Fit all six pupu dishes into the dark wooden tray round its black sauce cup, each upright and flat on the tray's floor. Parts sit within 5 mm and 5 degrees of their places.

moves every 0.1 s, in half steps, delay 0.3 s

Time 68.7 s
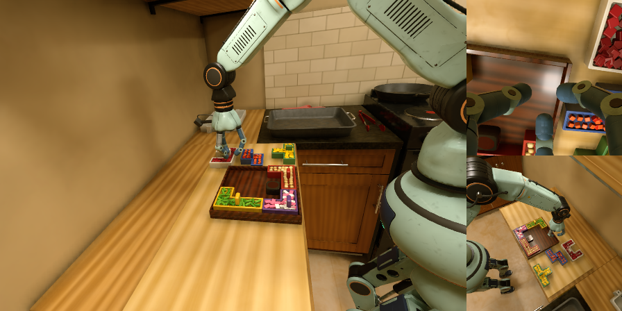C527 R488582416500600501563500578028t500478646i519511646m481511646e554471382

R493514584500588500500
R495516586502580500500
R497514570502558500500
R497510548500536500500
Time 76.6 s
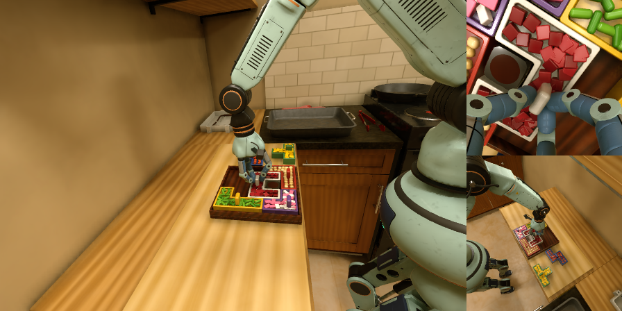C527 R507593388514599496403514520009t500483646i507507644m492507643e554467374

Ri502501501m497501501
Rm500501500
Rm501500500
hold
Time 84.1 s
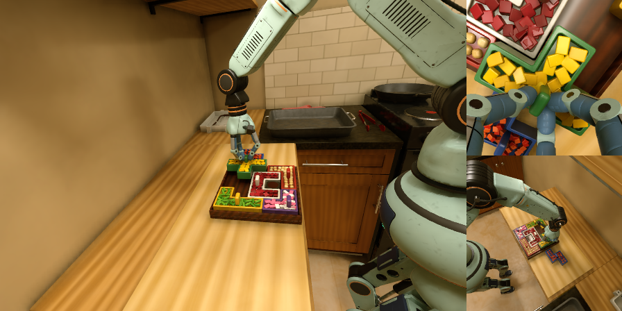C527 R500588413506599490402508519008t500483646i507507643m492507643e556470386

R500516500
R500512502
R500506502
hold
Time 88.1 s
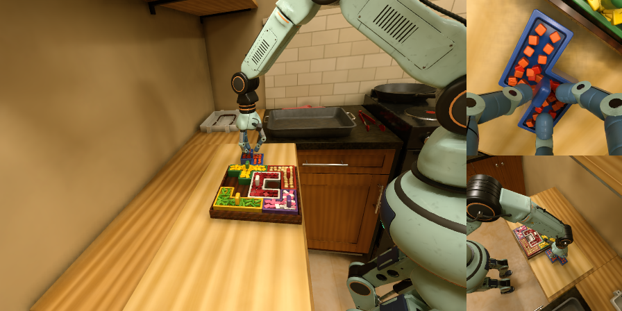C527 R507593439500600500401500517025t500480646i518510646m482510646e558474396

Rt500503499i497498499m504498499
Rt500506498i493496497m507496497
Rt500510496i488493494m512493494
Rt500509496i489493494m511493494
Rt500510496i492493496m508493496
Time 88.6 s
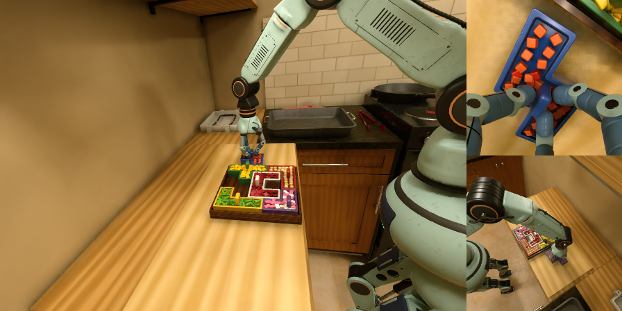C527 R507596439500600500401500517020t500482646i515509646m485509646e557476397

Ri495493497m505493497
Rt500510495m504493497
Ri496493497
hold
hold
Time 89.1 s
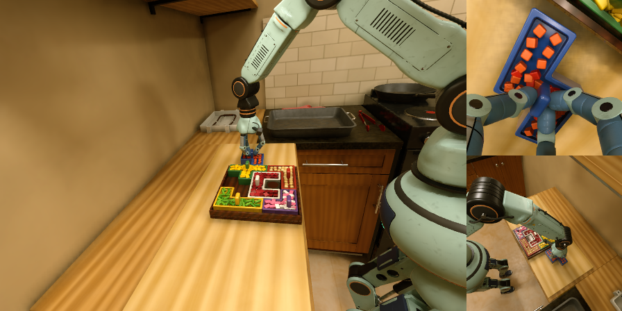C527 R507596439500600500401500517010t500484646i509507644m492507644e557476397

R500486500t500511495i497492497m503492497
R500468500
R500446500
R499428494
R490418470500500498500
R479424442t500511495i498492497m502492497
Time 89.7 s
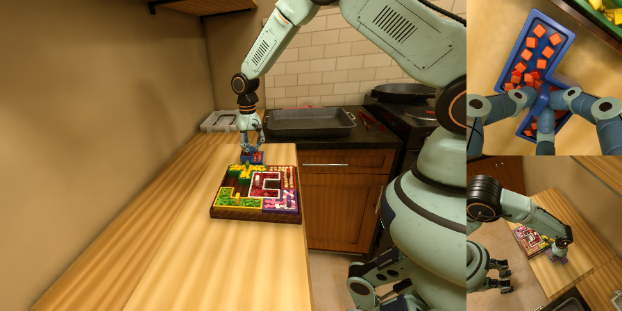C527 R507592439500600500401500517010t500484646i509507644m491507644e558475396

R469452416499502496500
R465484399
R462500393499502496500
R460502391499504496500m501492497
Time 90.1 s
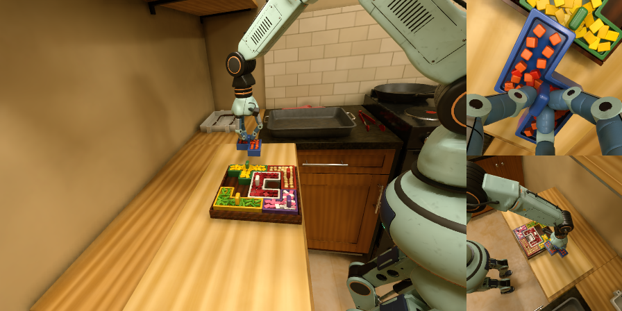C527 R504576430500600500401500517010t500483646i509506644m491506644e563467389

R462502393499504496500
R465506399499502496500t500512494i499492498m500492498
R474522421t500510495i493495495m507495495
R482536447
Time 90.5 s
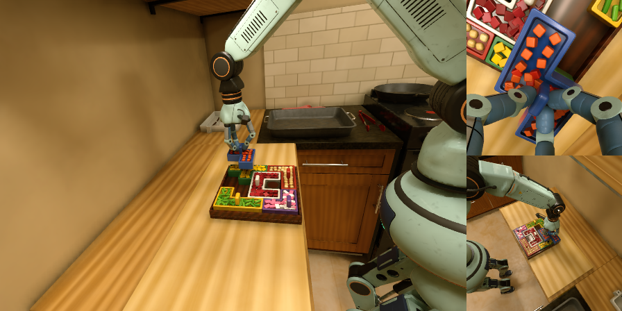C527 R496576407504600500402504520010t500483646i509506644m491506644e560464379

R490538474498500500500
R495532491
R500518498
hold
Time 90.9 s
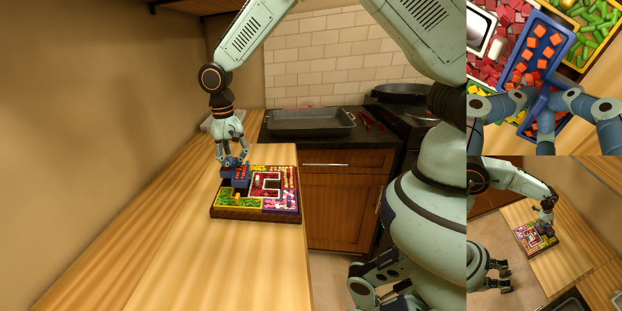C527 R490581392506600500402506520009t500483646i508507643m492507643e555466373

hold
R500504502498500498500
R500508502499500496500
R500510500
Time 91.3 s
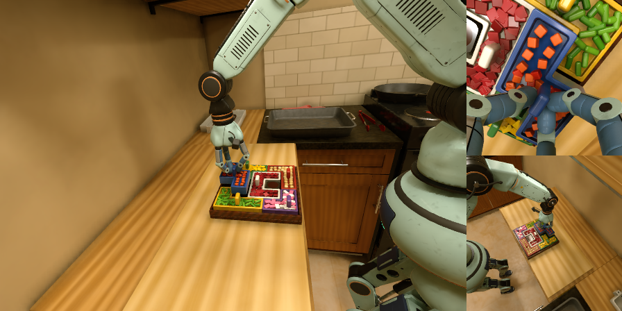C527 R490585391506600499402506520008t500483646i507507643m493507643e552468373

R500508500
R500512500
R502514500500502500500
R502516498
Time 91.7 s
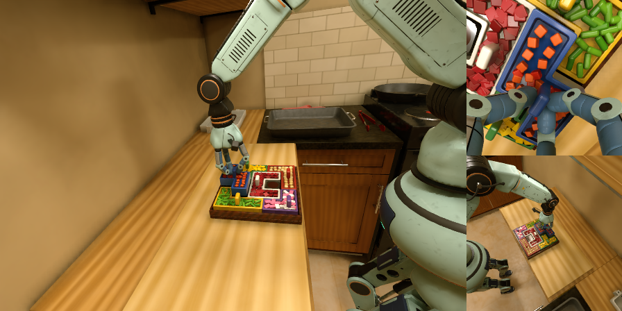C527 R490586391508600498402508520008t500483646i507507643m493507643e551470374

R502518498
R502518500
R500516500
R500512500
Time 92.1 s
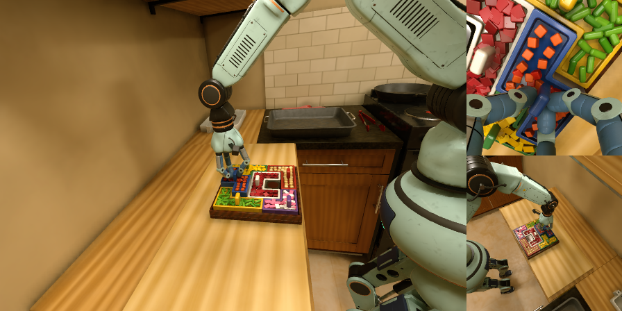C527 R490590391508600498403508521008t500483646i507507643m493507643e550471374

R500508500
hold
hold
R500500500t500507497i496496498m504496498
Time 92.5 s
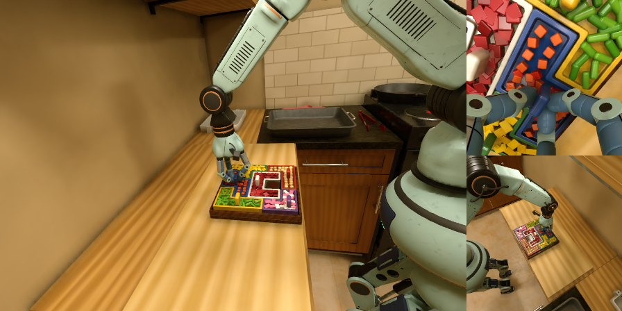C527 R490593391508600498403508521008t500484646i507507643m493507643e548473374

Rt500502499i499499499m501498499
Rt500499500i501501500m499501500
Rt500497500i502501500m498501500
Rt500498500
hold
Ri501500500
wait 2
R500480500t500498500i502501500m497501500
R500456500t500495500i506503501m494503501
R500426500t500483500i519509502m480509502
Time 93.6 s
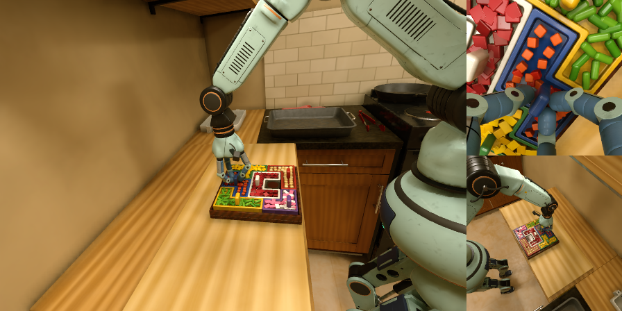C527 R490593391508600498403508521013t500481646i509508643m491508643e548473375

R504404499500500502500i519509503m481509503
R521390495501500506500t500488500i516507502m484507502
R544392491501500506500
R569408486501500506500i505502501m496502501
